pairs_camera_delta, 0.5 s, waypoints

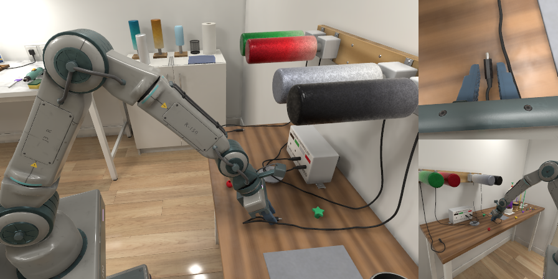R 167 204 668, 53 73 44, -8 56 -83, 23. Camera 1344, -3 -83 -55

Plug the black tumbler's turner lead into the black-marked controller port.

position x=+3 y=+4 z=+2 rotation rx=+0.0 ry=+0.1 rz=+0.0 grip=-23
